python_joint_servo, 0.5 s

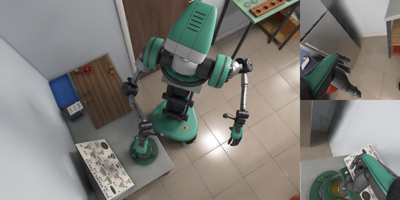R joints 44 22 -43 96 22 -85 40, 550 -82 273, 0 -1 -100, 100 5 0, 11, tips 17 29 107, 18 65 108, 6 44 74, -10 40 66, -21 39 59. L joints -57 25 36 126 44 -46 0, 226 441 121, -1 -1 -100, -98 -18 2, 96, tips 15 12 123, 21 -101 126, 4 -106 126, -13 -107 122, -28 -104 102. Torso joints 439. Base. Camera 711 93 1609, -34 -18 -92, -35 93 -5
right.servo_j([0.766, 0.390, -0.755, 1.684, 0.383, -1.484, 0.691])
right.gripper.move(0.011)
right.move_thumb(0.017, 0.029, 0.107)
right.move_index(0.018, 0.065, 0.108)
right.move_middle(0.006, 0.044, 0.074)
right.move_ring(-0.010, 0.040, 0.066)
right.move_little(-0.021, 0.039, 0.059)
left.servo_j([-0.987, 0.444, 0.628, 2.205, 0.759, -0.800, 0.007])
left.gripper.move(0.096)
left.move_thumb(0.015, 0.012, 0.123)
left.move_index(0.021, -0.101, 0.126)
left.move_middle(0.004, -0.106, 0.126)
left.move_ring(-0.013, -0.107, 0.122)
left.move_little(-0.028, -0.104, 0.102)
torso.move(0.439)
base.move(0.000, 0.000, 0.000)

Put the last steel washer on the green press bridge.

right.servo_j([0.703, 0.518, -0.646, 1.844, 0.367, -1.625, 0.809])
right.move_index(0.018, 0.066, 0.108)
right.move_little(-0.021, 0.039, 0.060)
left.move_index(0.021, -0.105, 0.125)
